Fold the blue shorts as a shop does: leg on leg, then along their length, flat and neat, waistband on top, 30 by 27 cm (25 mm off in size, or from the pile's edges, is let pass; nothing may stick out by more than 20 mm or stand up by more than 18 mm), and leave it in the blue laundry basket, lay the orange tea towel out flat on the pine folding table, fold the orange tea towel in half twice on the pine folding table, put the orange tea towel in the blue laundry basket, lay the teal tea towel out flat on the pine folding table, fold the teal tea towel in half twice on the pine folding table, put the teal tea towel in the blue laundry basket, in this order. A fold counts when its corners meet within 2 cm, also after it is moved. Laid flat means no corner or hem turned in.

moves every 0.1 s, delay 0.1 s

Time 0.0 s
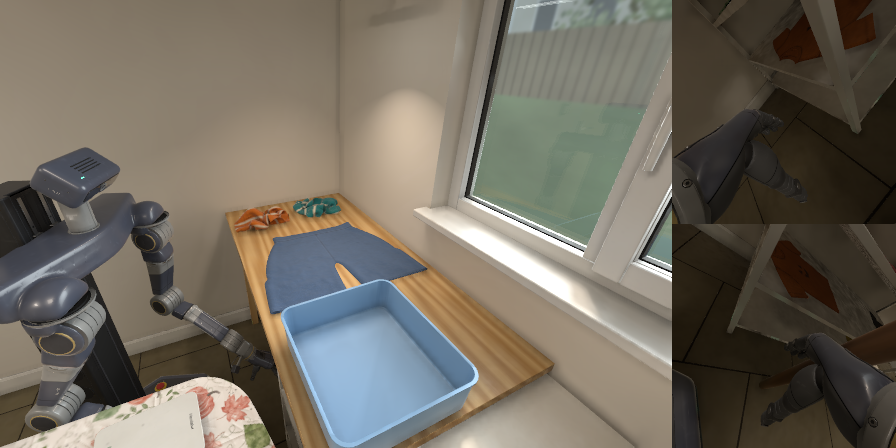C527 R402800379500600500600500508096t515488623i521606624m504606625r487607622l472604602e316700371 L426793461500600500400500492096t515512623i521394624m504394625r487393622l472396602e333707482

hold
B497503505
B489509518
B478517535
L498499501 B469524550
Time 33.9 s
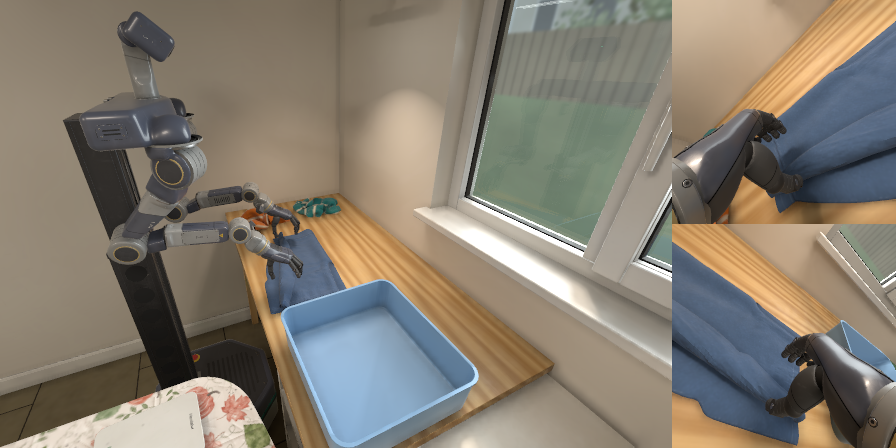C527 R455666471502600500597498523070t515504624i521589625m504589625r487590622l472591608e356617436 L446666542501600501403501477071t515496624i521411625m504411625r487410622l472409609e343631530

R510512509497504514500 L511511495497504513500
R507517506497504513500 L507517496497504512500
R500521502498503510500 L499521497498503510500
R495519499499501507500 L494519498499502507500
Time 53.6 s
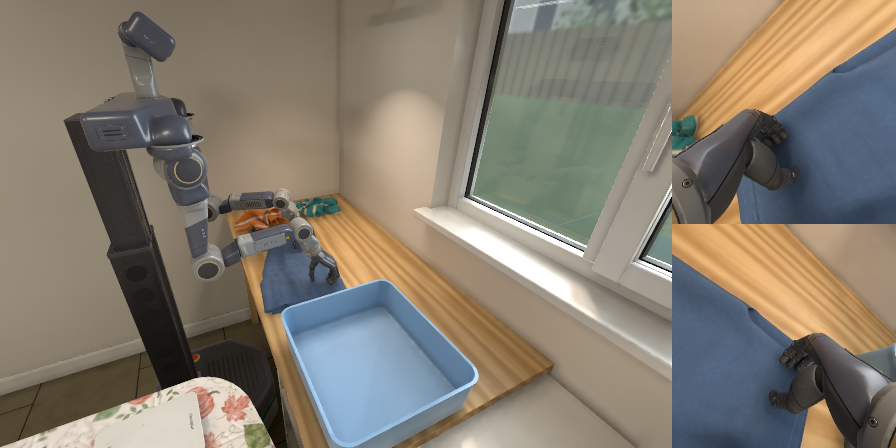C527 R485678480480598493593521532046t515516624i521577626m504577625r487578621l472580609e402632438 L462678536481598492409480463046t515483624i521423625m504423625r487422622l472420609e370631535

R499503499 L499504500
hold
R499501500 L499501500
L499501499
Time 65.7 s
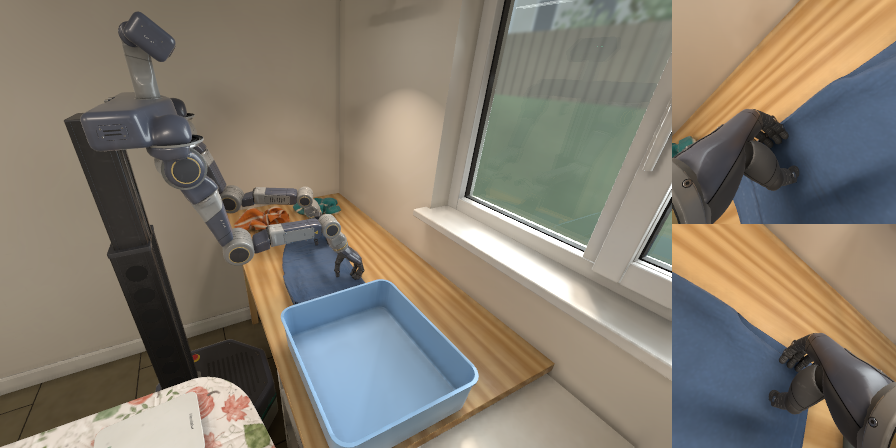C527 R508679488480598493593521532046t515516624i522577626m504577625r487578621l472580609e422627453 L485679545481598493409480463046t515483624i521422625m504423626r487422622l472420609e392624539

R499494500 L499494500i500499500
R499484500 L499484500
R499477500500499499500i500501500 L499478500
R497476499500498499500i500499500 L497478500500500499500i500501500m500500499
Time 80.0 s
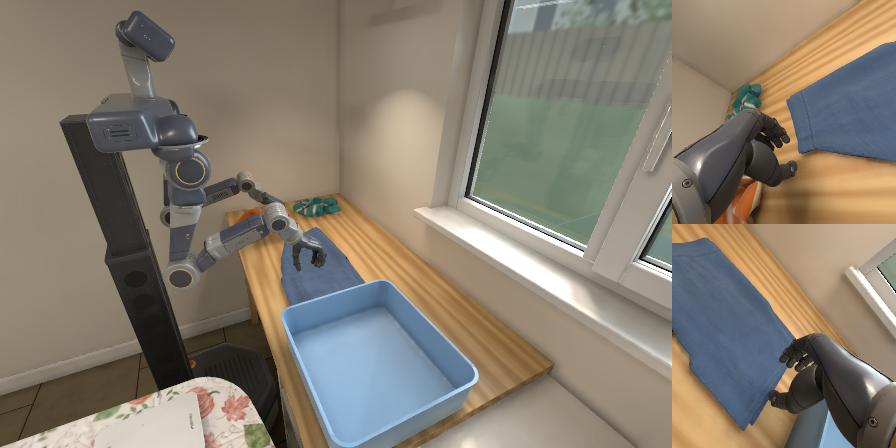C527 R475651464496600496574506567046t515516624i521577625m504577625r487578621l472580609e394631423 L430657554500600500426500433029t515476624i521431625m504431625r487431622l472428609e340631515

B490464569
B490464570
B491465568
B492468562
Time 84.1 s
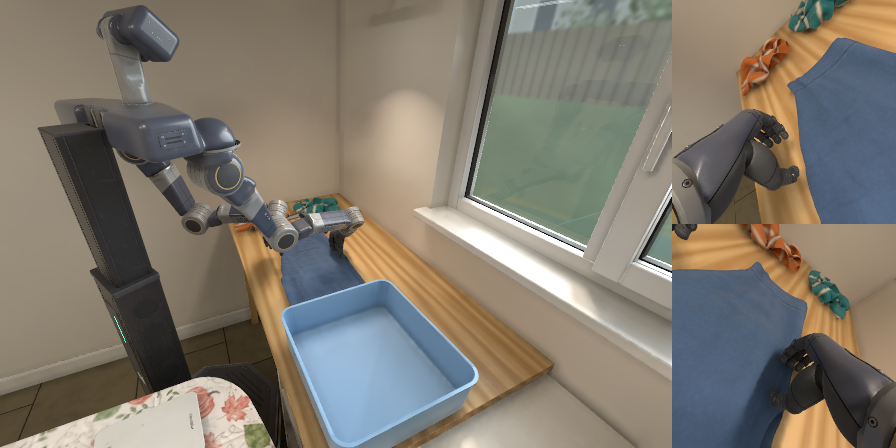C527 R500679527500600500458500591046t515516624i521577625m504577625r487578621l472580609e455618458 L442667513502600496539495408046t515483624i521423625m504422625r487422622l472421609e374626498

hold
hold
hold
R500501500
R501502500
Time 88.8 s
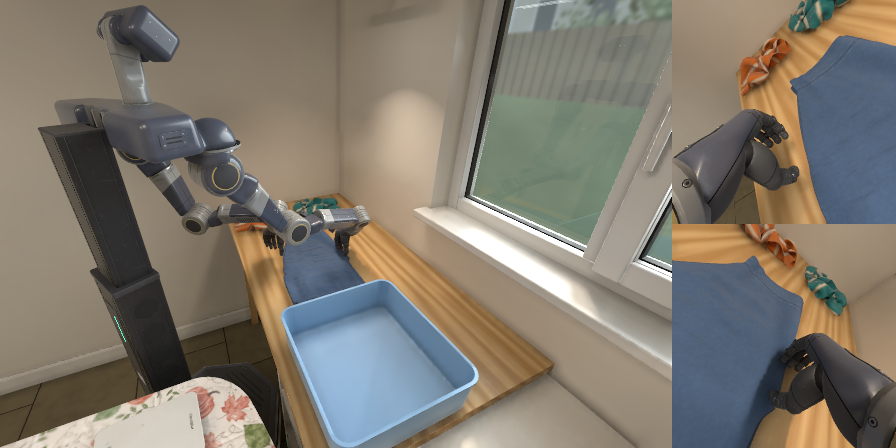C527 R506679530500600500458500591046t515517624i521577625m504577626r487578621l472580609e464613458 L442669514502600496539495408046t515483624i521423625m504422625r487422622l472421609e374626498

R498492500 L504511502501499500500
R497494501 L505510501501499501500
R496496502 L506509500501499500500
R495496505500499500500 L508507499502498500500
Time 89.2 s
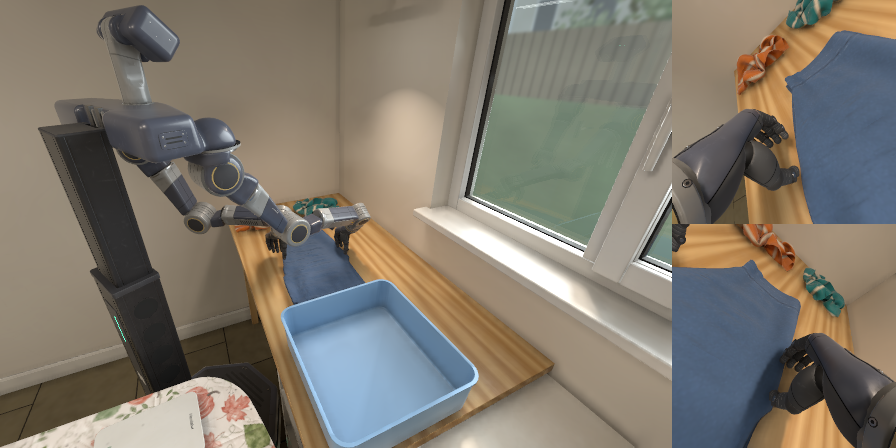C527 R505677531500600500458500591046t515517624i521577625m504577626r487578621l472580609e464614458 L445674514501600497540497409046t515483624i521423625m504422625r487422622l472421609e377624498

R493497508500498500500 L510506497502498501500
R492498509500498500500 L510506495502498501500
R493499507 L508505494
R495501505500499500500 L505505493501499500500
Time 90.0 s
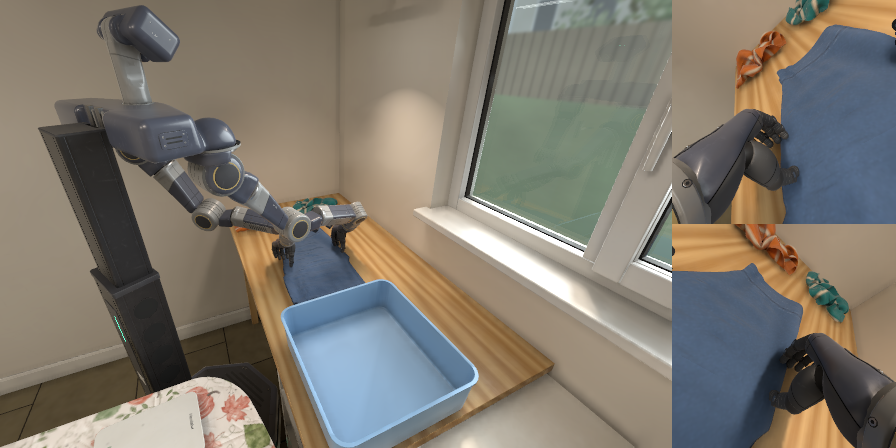C527 R502679535499600500455500589046t515517624i521577625m504577626r487578621l472580609e464612461 L451678509500600500545500410046t515483624i521423625m504422625r487422622l472421609e386620495

hold
hold
R498500499 L499501500
R498503499 L499504500
R498506499 L500506500
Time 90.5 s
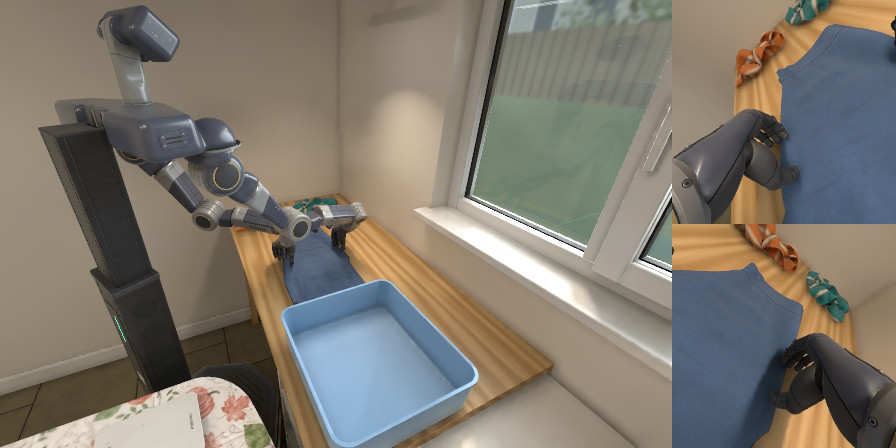C527 R502679535500600500455500589046t515517624i521577625m504577626r487578621l472580609e464611461 L451679509500600500545500410046t515483624i521423625m504422625r487422622l472421609e386620495

R497507499 L501507500
R497506499 L500506500
R497506499i500501501 L499505500
R498505499500500500500m500501500
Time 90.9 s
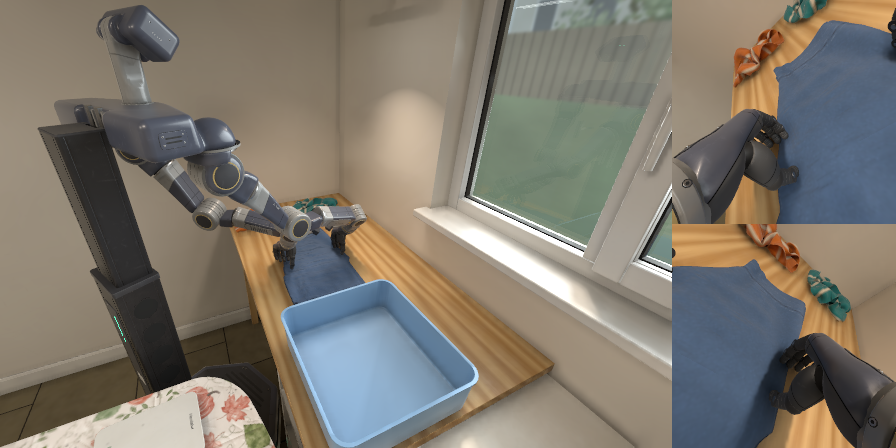C527 R502681535500600500455500590046t514516624i521577625m504577625r487578621l472580609e465611462 L451681509500600500544500410046t515483624i521422625m504422625r487422622l472421609e387619495

Rt501500501i501501501 Lt500501501m500501501
L499504501
R498504498 L499503501t501501501
Ri500502500
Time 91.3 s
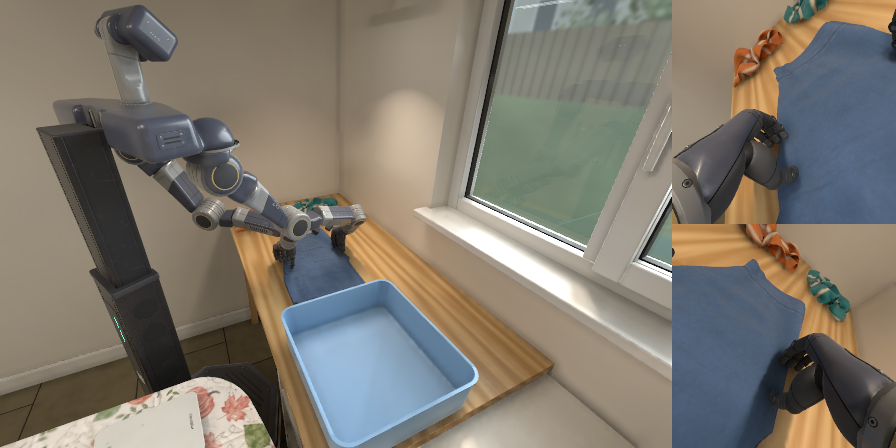C527 R502681536500600500456500590046t515516625i521576626m504577625r487578621l472580609e464611461 L451681510500600500544500410045t514483624i521423625m504423626r487422622l472421609e387619495

Ri500503500m501501500 L498503500t502502501i501500501
hold
Lt502502500
L499503500
hold
Rm499501500 Li501499500
Rt500505500i500496500m499495500r500495500l500496500 Lt501495500i500507500m500506500r500505500l500504500
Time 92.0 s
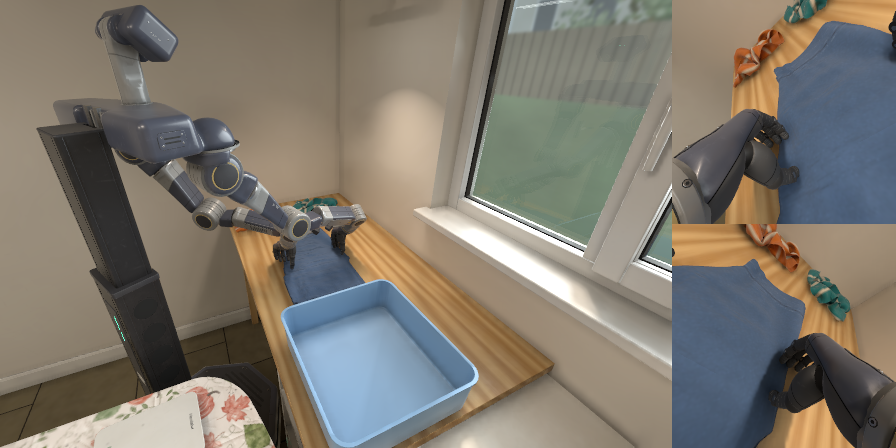C527 R502681536500600500456500590046t515516625i521577625m504578625r487578621l472580609e464611461 L451681510500600500545500410046t515484625i521423626m504423626r487422622l472421609e387619495

R497504499i500495500 Lt500495500
Rt500505500m500495500r500495500l500496500 Lt500495500m500506500r500505500l500504500
Rt500506500i500495500m500495500r500495500l500496500 Lt500495500i500508500m500506500r500505500l500504500
R498504498i500495500m500495500r500495500l500496500 Li500508499m500506499r500505500l500504500
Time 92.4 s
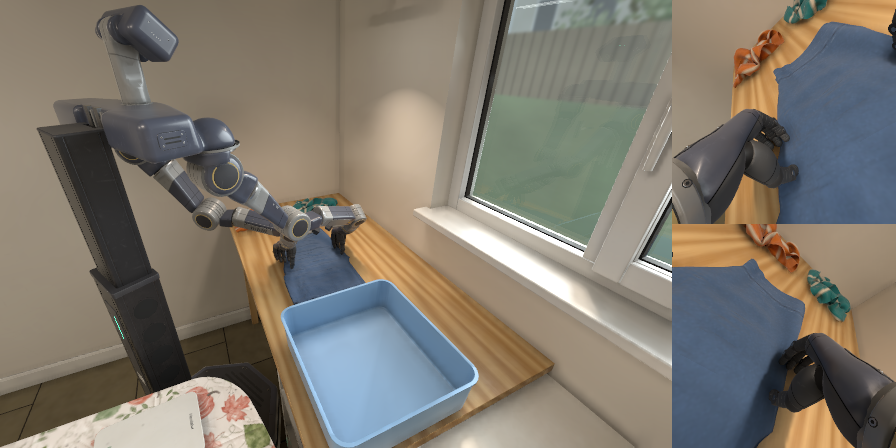C527 R502681536500600500456500590040t515518625i521573625m504572625r487572621l472575609e464611461 L452681510500600500544500410037t514481625i521429626m504429626r487428622l472425609e387619495

Rt500507499i500495500m500495500r500495500l500496500 Lt501494499i500508499m500506499r500505500l500504500
Rt500507499i500494500m500495500r500495500l500495500 Lt501494499i500508499m500506499r500505500l500505500
Rt500508499i500494500m500495500r500495500l500495500 Lt501494500m500505500r500505500l500505500
Ri500493500m500495500r500495500l500494500 Li500506500m500505500r500506500l500505500
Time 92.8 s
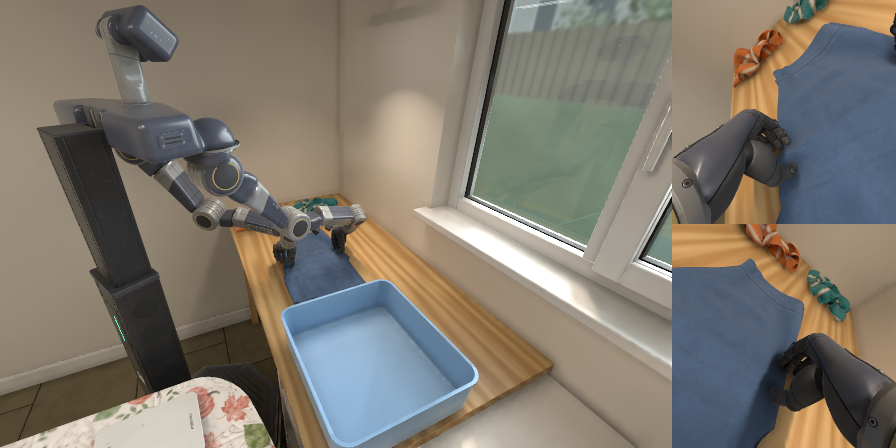C527 R502681536500600500456500590031t515522625i521569626m504565625r487565621l472569609e464611461 L452681510500600500544500410026t515477624i521436626m504436625r487435622l472431609e387619495

Ri500493500m500495500r500495500l501494500 L498504499t500495500i500506500m500505500r500506500l500506500
Rt500506500i500492499m500495500r500495500l501494500 Lt500493500i500507500m500505500r500506500l500506500
Rt500506500i500491499m500495500r500495500l500494500 Lt500493499i500508499m500505500r500506500l500506500
Rt500506500i500491499m500495500r500495500l500494500 L497503500t500492499i500503499m500505500r500506500l500506500
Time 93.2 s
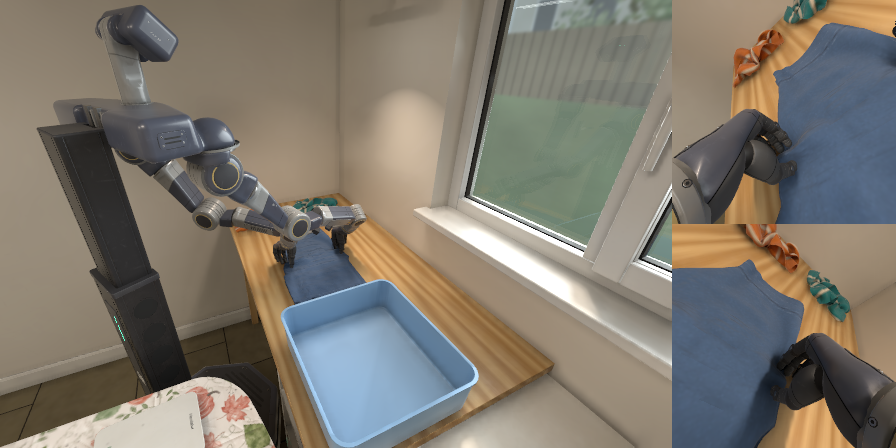C527 R502681536500600501456500590023t515524625i521564626m504560625r487560621l473563610e464611461 L452681510500600500544500410019t515474625i521439627m504441625r487441622l472438610e387619495

Rt500508500m500495500r500495500l500494500 Lt500492499i500501499m500505500r500506500l501506500
Rt500503499i500492499m500495500r500495500l500494500 L498504500m500505500r500506500l501506500
Ri500492499m500495500r500495500l500494500 Lt500498500m500506500r500506500l500506500
Ri500492499m500494500r500495500l500494500 Lm500507499r500506500l500506500
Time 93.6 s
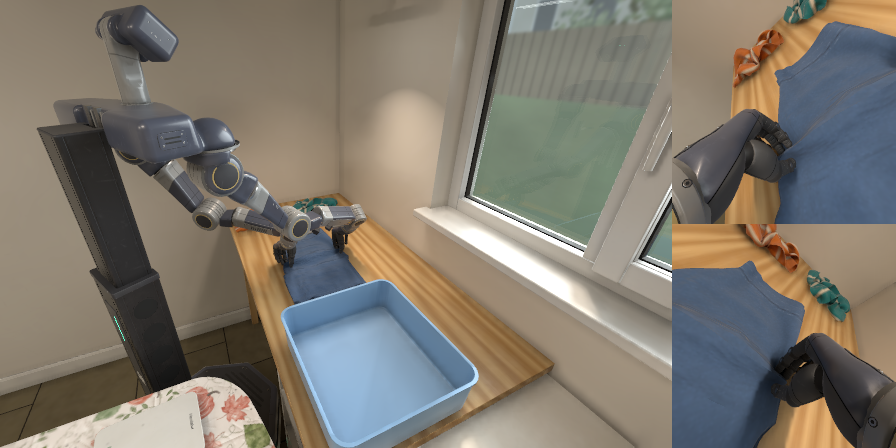C527 R502681536500600500456500590014t515526625i522557626m504553626r487553622l472554610e464611461 L452681510500600500544500410013t514471625i521441626m504445626r487449622l472446610e387619495

Ri499495499m500494500r500495500l500495500 Lt501488497i499506498m500504498r500501499l500502500
Rt501506499m500499499r500495500 Lt503476492i499512496m501506496l500501499
Rt502519496i499490497m501497498r500497500 Lt504466487i499517494m501508495
Rt503529491i499485494m501494496
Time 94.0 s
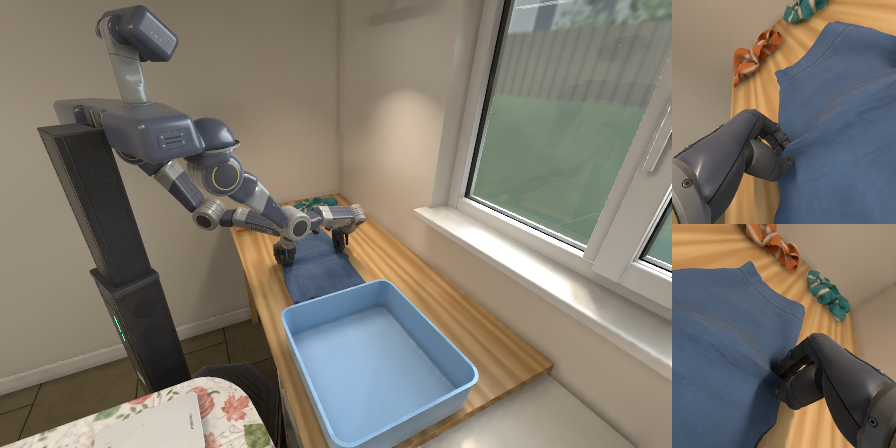C527 R502681536500600500456500590009t515528624i521553626m504550625r487547622l472549610e464611461 L452681509500600500544500410004t515465624i521445624m504448625r487451621l472449609e387619495

Rt503532488i498482492m501492496 L497504500
R498504498t503529488i498483492m500491495 Lt504471488i499514494m501509496r500502500l500501500
Rt503529488 Lm501510496
Ri495485493m501490495 Li499515494l501502500
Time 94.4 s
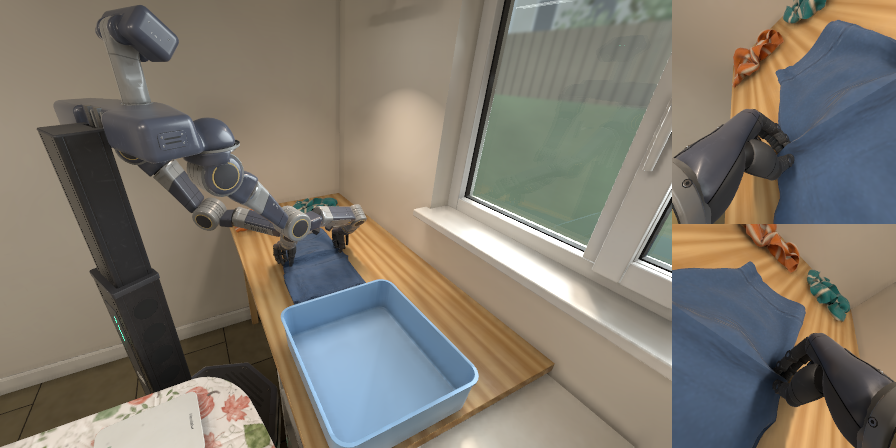C527 R502681535500600500456500590003t515533624i522550625m502550625r487547622l472549610e464611461 L452681509500600500544500410003t515464624i521445625m505447626r487452621l472449609e387619494

Rt504530488i498483493 Lt503471487
R498505499m502490496 Lm500511495r500501500
Ri499482492m501489495 Lt503470487
Rt504531488i500482492m501488495
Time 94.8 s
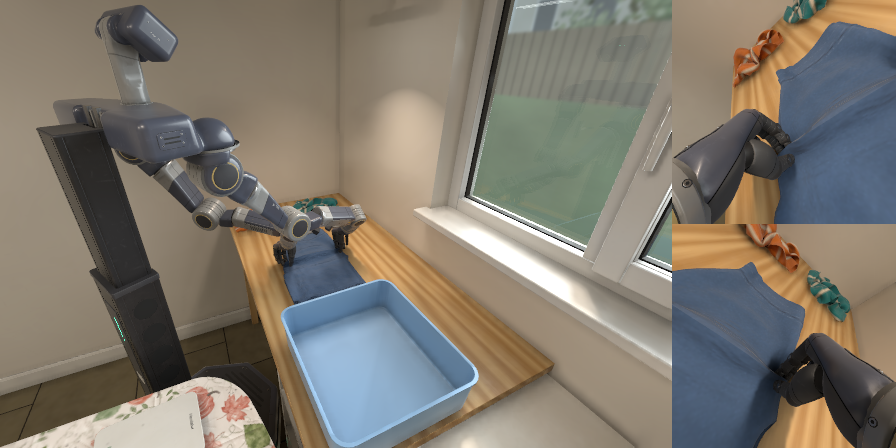C527 R501681536500600500456500590002t514532624i520549625m503549626r487547622l472549610e464611461 L452681509500600500544500410003t515464624i523446625m504447626r487453621l473451609e387619495

R499504498t504532487m502489495 L497504501i497515494
R498504498 Lm501511495
hold
Li499516493
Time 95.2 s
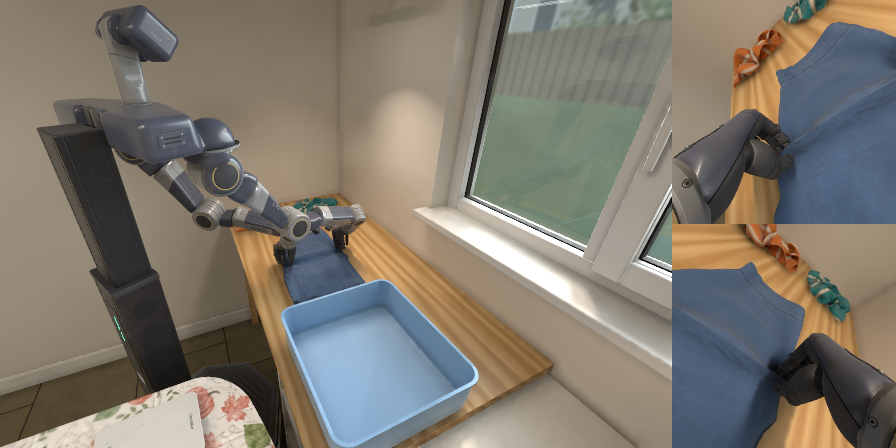C527 R502681536500600500456500590002t514532624i520549625m502549626r487547622l472549610e464611461 L452681509501600500544500410003t515465624i521446625m503448626r487453621l473451609e387619495

Lt504469486i499516493
hold
hold
L497505501
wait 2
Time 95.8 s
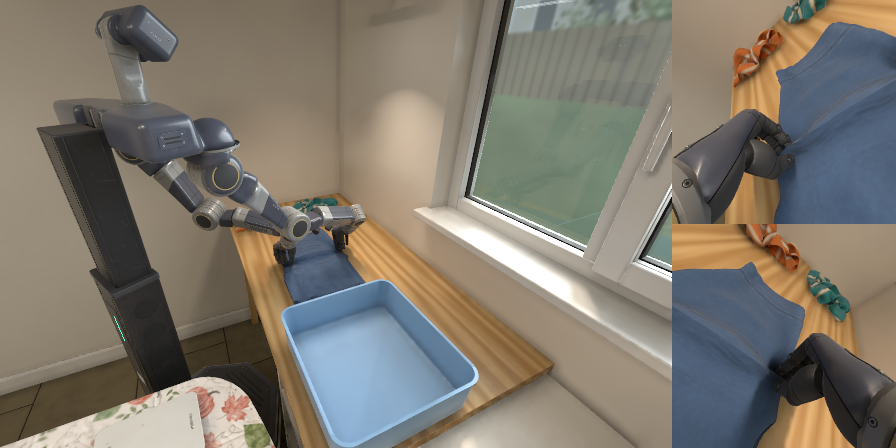C527 R501681536500600500456500590002t514532624i520549625m502549626r487547622l472549610e464611461 L452681509501600500544500410003t515465624i523447625m503448626r487453621l473451609e387619495

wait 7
R498499499 L497500501
R498495499499500500500 L497496501499500500500
R498490499499500499500 L497491501
R498485499499500499500 L497486500499500499500m502511494
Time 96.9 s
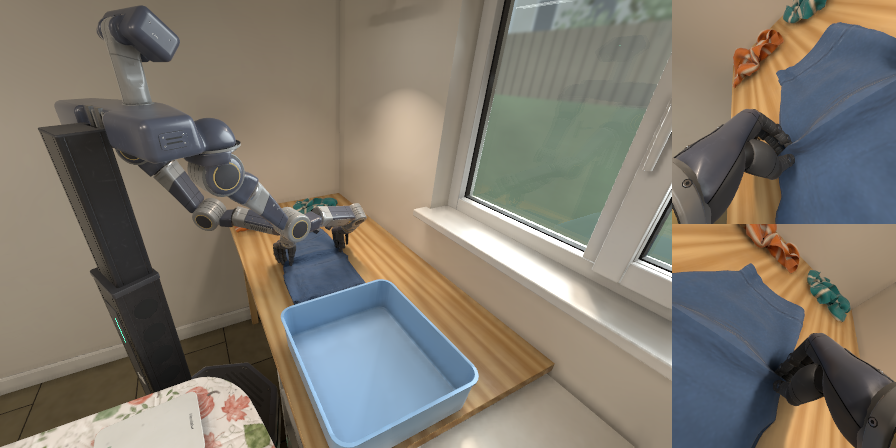C527 R502679535500600499455501590002t514532624i520549625m502549626r487547622l472549610e464612461 L452679510500600499544499410002t515465624i523447625m503448626r487453621l473451609e386620495

R498482499498500499500 L497483500499499499500
R498481499498500499500 L497482500498499499500m501512494
R499482500498500499500 L499482500498500499500
R499481500498500499500 L499482500498500499500
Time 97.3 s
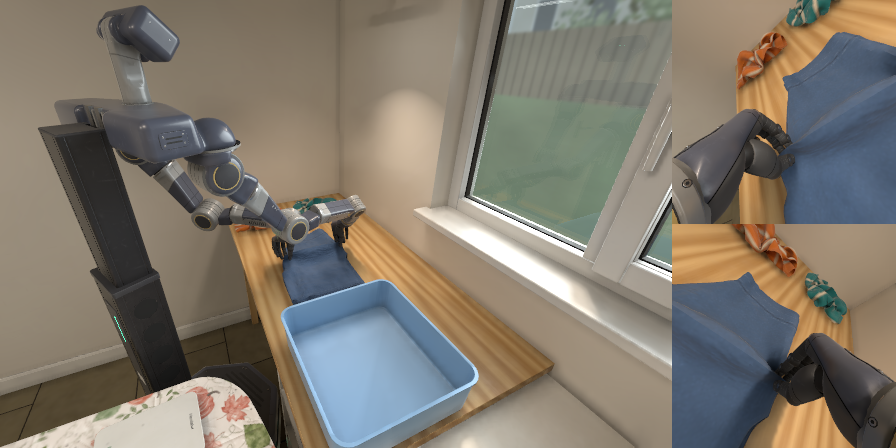C527 R501671535502600496456504589002t514532624i520549625m502548626r487547622l472549610e463613460 L451671510502600496545496411002t516464624i523447625m504448627r487453621l473451609e385621496

R499480500498500499500 L499481500498500499500
R498481500497500499500 L498481500498500499500
R498481500497500498500 L498482500498500499500
R498481500 L498483501498500499500
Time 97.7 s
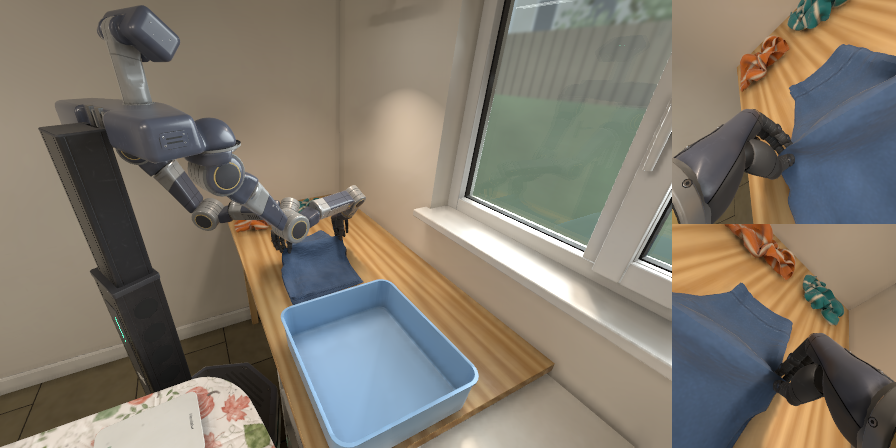C527 R501663535504600493456508589002t514532624i520549625m502548626r487547622l472549610e463613461 L451663510503600493545492411002t516464624i523447625m504448627r487453621l473451609e385620497

R498483500498499499500 L499483501498500499500
R499485500498500499500 L499484500498500499500
R499487500498500499500 L499487499498500499500e501500494
R498489500 L499490500e500501486
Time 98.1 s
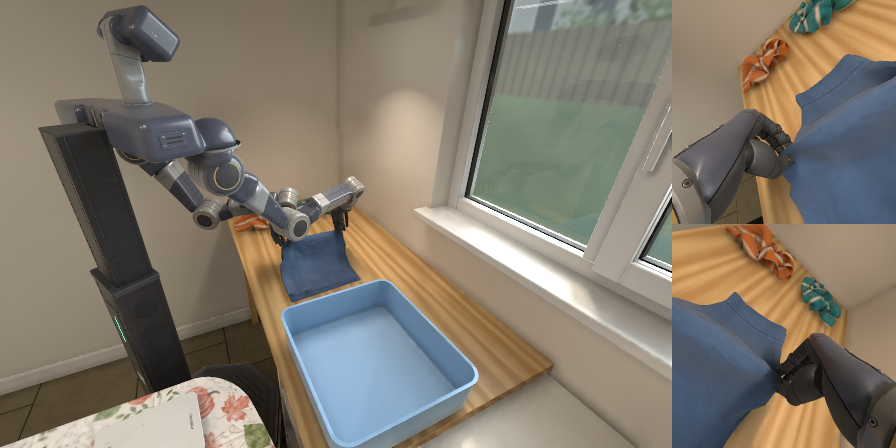C527 R501656535505599490456511589002t514532624i520549625m502548626r487547622l472549610e464611462 L451656510505599490545489411002t516464624i523447625m504448627r487453621l473451609e385620496

R498493500 L498494499e500501489
hold
L499500500500500499500
L499500501
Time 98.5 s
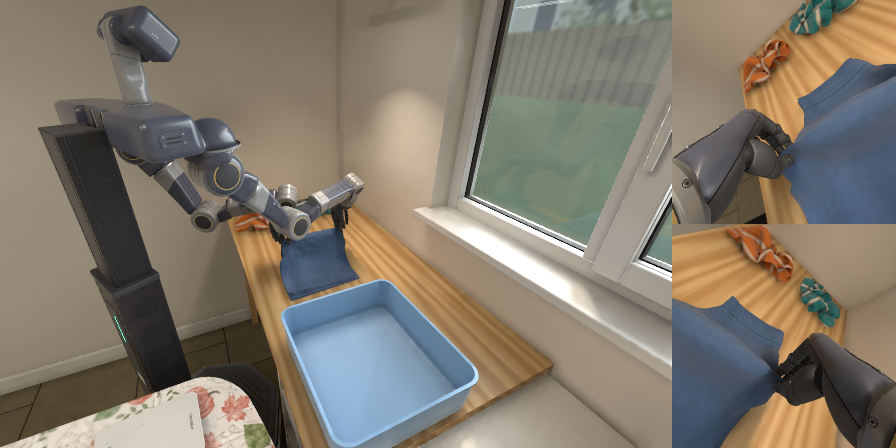C527 R501655535505599490455512589002t514532624i520549625m502548626r487547622l472549610e464611462 L451655510505599489544488411002t516464624i523447625m504448627r487453621l473451609e385621493

hold
R499499499
hold
hold
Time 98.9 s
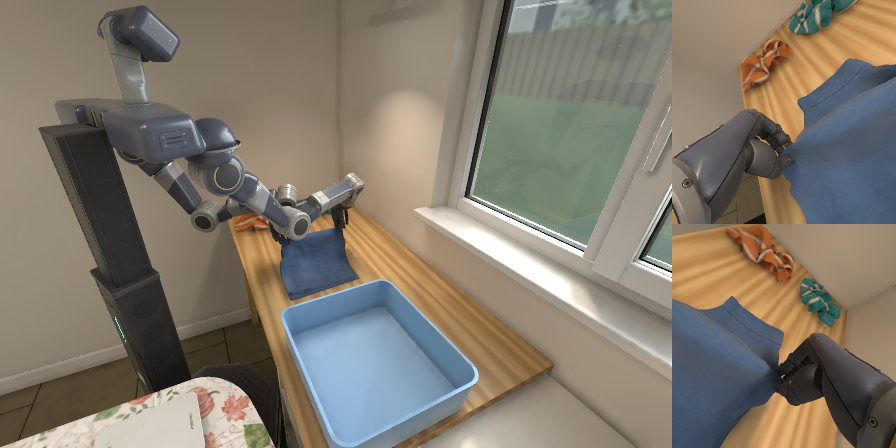C527 R501655535505599490455512589002t514532624i520549625m502548626r487547622l472549610e464611462 L451655510506599489544488411002t516464624i523447625m504448627r487453621l473451609e385621494

R498493500499500499500 L499493499e502499489
R498487500 L499487500499500500500e503498478
R499483500499501499500i499482491 L498484499499501499500e504497477
R499482499t504533486 L498482500499501499500e505496479
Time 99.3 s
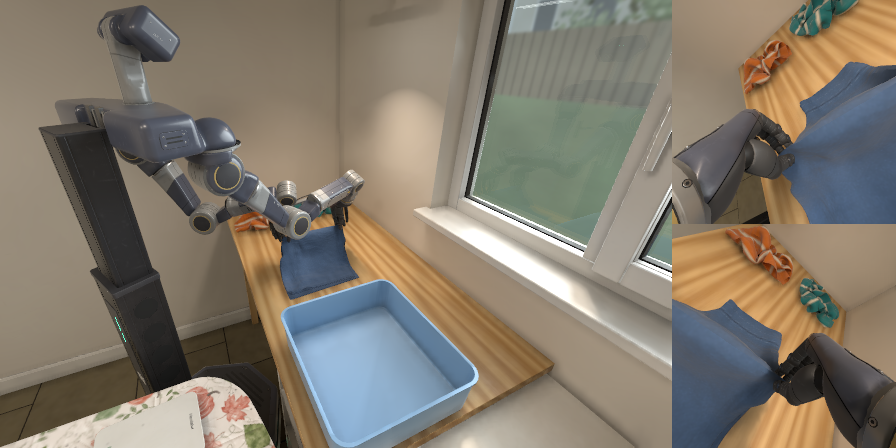C527 R502651535506599488456513589002t514532624i520549625m502548626r487547622l472549610e464610462 L451651510506599488544487411002t516464624i523447625m504448627r487453621l473451609e385620486

R498480499499500500500 L498481500e507494479
R498480499498500500500 L498480500499500499500e508492479
R499478500498501499500i498481491 L498478501498500499500e509490479
R499477500498501499500 L498477501e511488480
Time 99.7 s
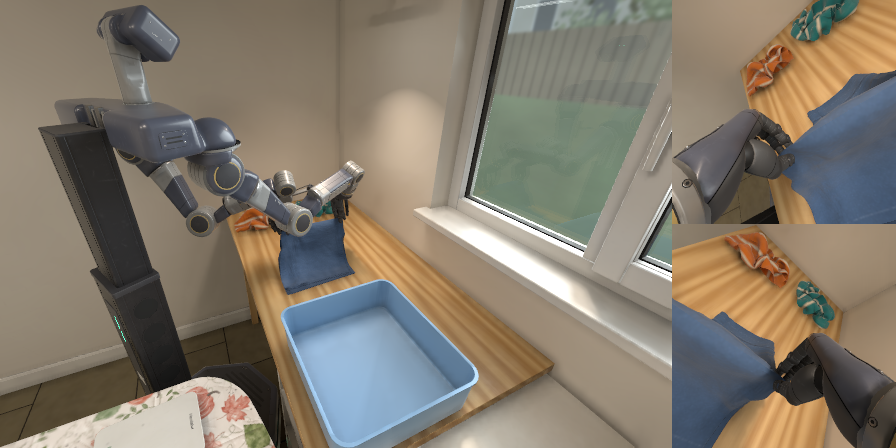C527 R502642535507599486457515589002t514532624i521550625m502549626r487547622l472549610e466608464 L451642510507599486543484411002t516464624i523447625m504448627r487453621l473451609e388617477

R499475499 L498476500499501500500e511487482
R499474499499501499500 L499475500499502499500e511486483
R499473498499503500500 L499473501500503499500e511485484
R500471497500503500500 L498472502501503500500e512484486
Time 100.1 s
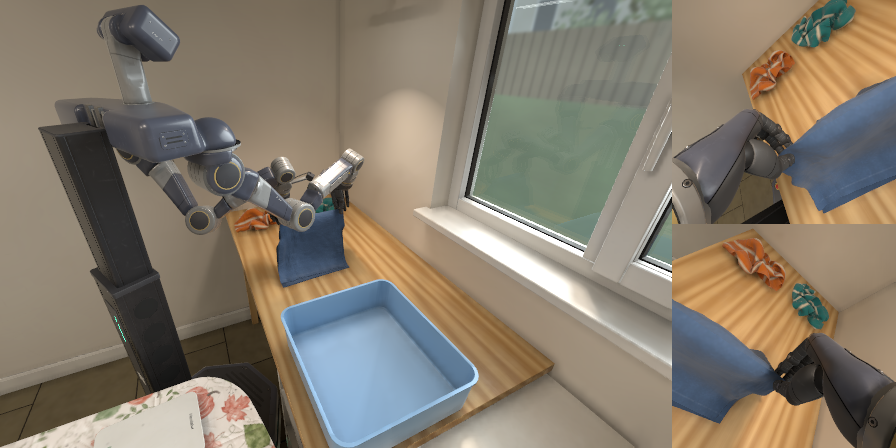C527 R502631535507599484459517590002t515532624i521550625m502549626r487547622l472549610e467605466 L451631510507598484541482410002t516464624i523447625m504448627r487453621l473451609e393611469

R501471496501503500500 L498471502501503501500e513484488
R501470496501504500500 L498470502501503501500e513483489
R501470496500504500500 L499470502501504500500e512482491
R502471496500504500500 L499472503501504500500e511482493
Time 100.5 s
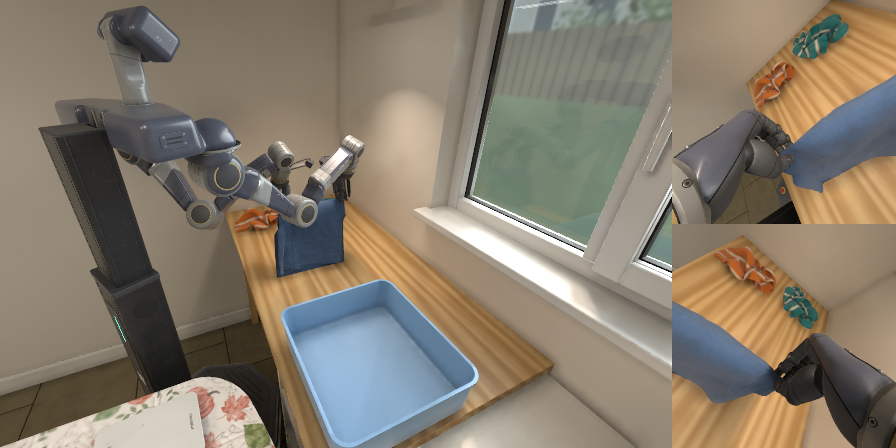C527 R503618533506599485464516592002t514532624i521550625m502549626r487547622l472549610e470601468 L451618511506599485536484408002t516464624i523447625m504448627r487453621l473451609e398604463

R503473495501505501500 L499474504502505500500e510483493
R505474494503506501500 L499475505503506500500e509484492
R507475493504508501500 L502476506504508501500e508484492
R509477491505510501500 L505476508506510501500e508485494
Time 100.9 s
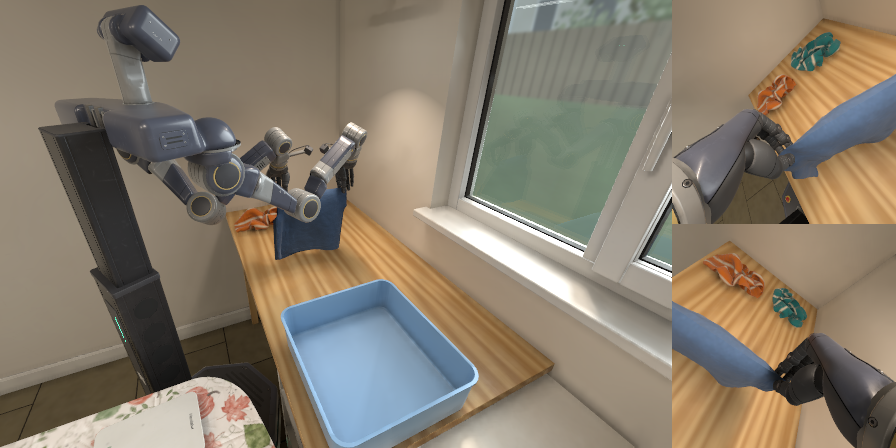C527 R506607531503599489473512596002t514532624i521550625m502549626r487547622l472549610e472598468 L452607514504599489527488405002t516464624i523446625m504448627r487453621l473451609e401597459

R512478491506510501500 L507478510506511501500e507485495
R513479491506510501500 L508479512506511501500e507485496
R514479491506511501500 L509480513506510501500e507484496
R514481490505511501500 L510482513506510501500e507485497
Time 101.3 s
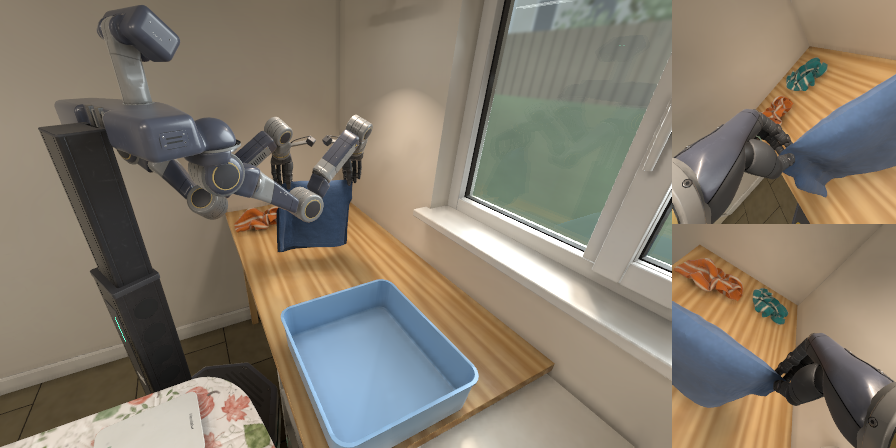C527 R512598527501600498489502599002t514533624i521549625m502549627r487547622l472549610e474597467 L456598520501600497511497401002t516464624i523446625m504448627r487453621l473451609e404590457

R513483490505510501500 L511484512506510500500e506489501
R512486491506510500500 L510486511506510500500
R510487491506509499500 L509487510506510500500
R509489491506509500500 L508488510506509499500
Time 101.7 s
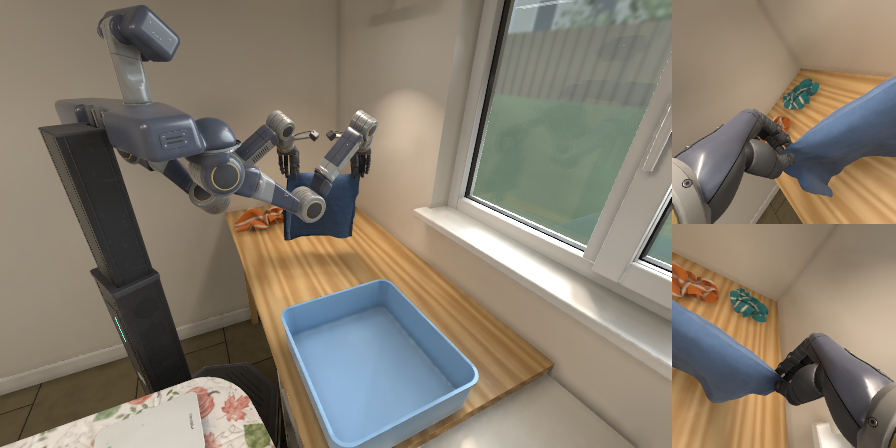C527 R518592523501600507504493600002t513533624i521549625m502549627r487547622l472549610e475597465 L461592525500600506496506400002t517464624i523446625m504448627r487453621l473451609e406587458

R508490491506509499500 L508490509507508498500
R507491492506508499500 L507491508507508499500
R506491492505508499500 L507491507506508499500
R505492493505508499500 L507492507505508499500
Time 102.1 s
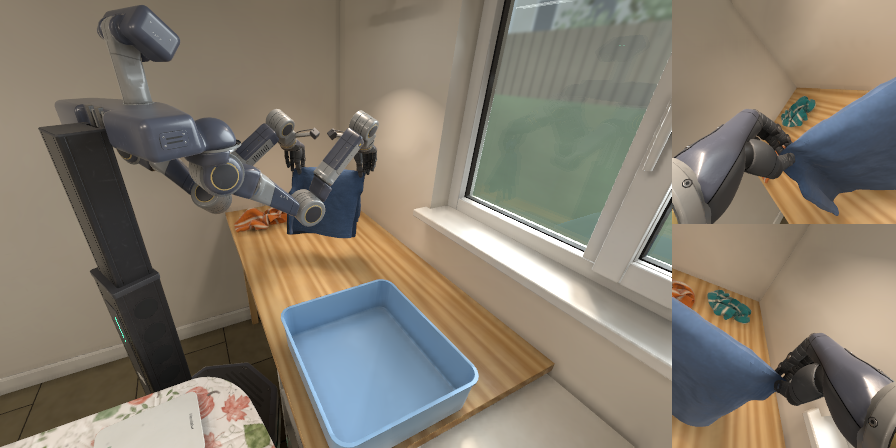C527 R522588520503599515517484597002t513533624i521549625m502549627r487547622l472549610e475599464 L466588529503599516483516403002t517464624i523446625m504448627r487453621l473451609e407588460

R505493493505507499500t506532487 L507494507505507499500
R505494493505506499500 L507495506505506498500
R504494494505506499500 L507495505505506499500
R503495494504506499500 L506495505504506499500
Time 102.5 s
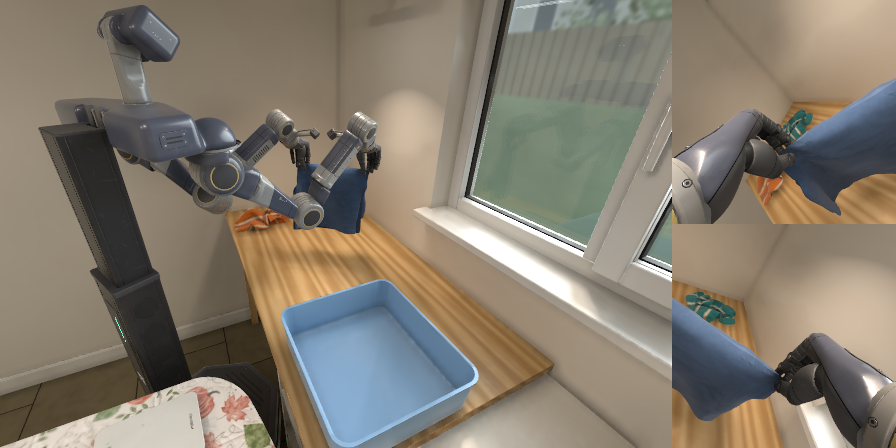C527 R525586517507597523526477594002t513533624i521549625m501550627r487547622l472549610e474602463 L470586532506597523474523406002t517464624i523446625m504448627r487453621l473451609e407589461

R502497494503505499500 L505497505504506499500
R502497495503505499500 L503498504503505499500
L501498502
hold
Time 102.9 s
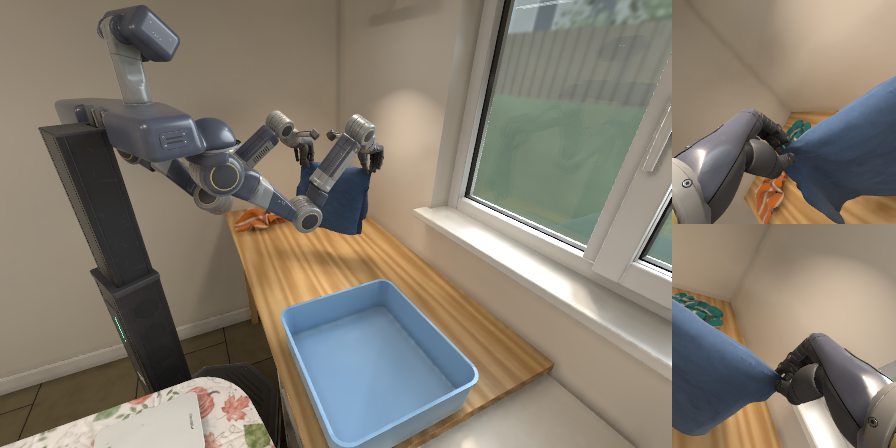C527 R527585515509596526532472591002t512533624i521549625m501550627r487547622l472549610e473603462 L473585534509596526468527409002t517464624i523446626m504448627r487453621l473451609e407590462

L498499500501500500500
hold
hold
hold
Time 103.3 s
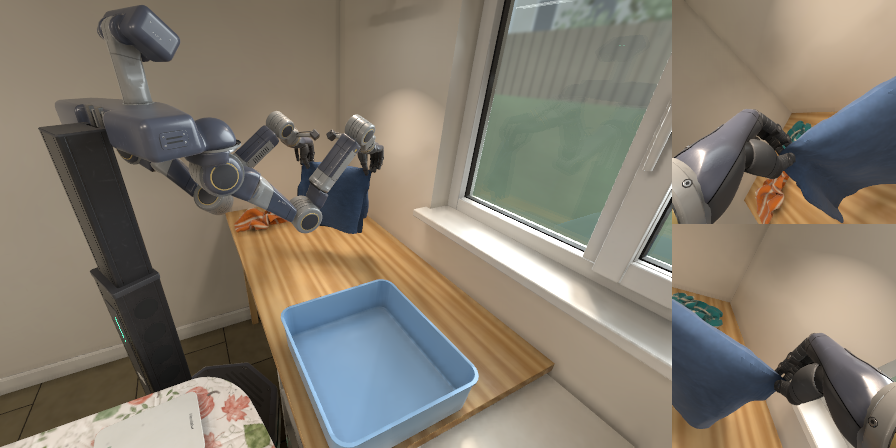C527 R526585516509596526532473591002t512533624i521549625m501550627r487547622l472549610e473603462 L473585534509596526468528410002t517464624i523446626m504448627r487453621l473451609e406591462

hold
L497499499
hold
hold
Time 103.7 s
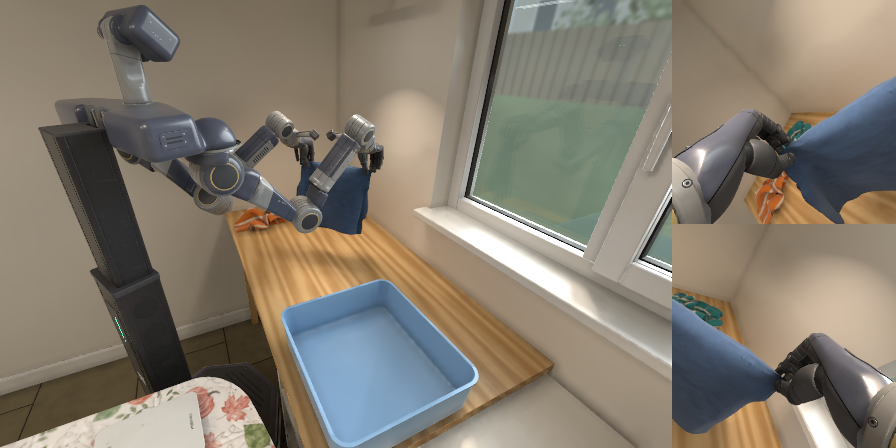C527 R526585516509596526532473591002t512533624i521549625m501550627r487547622l472549610e473603462 L473585534509596526468528409002t517464624i523446626m504448627r487453621l473451609e406591462

hold
hold
hold
hold
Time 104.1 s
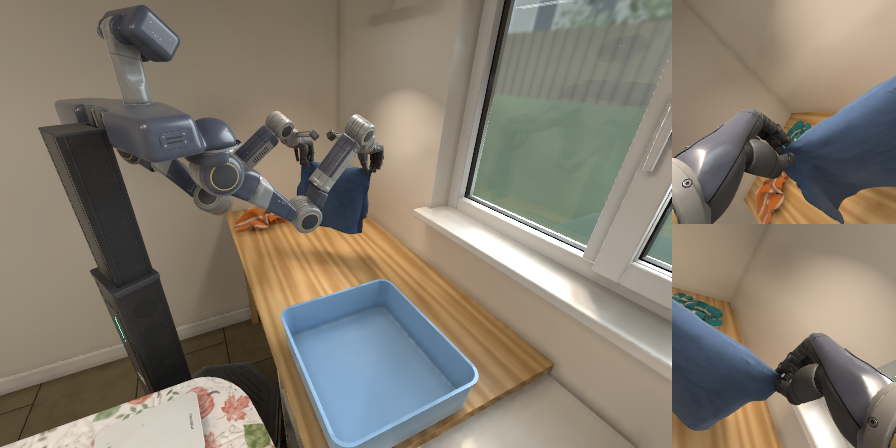C527 R526585516509596526532473591002t512533624i521549625m501550627r487547622l472549610e473603462 L473585534509596526468528409002t517464624i523446626m504448627r487453621l473451609e406591462

hold
hold
hold
hold
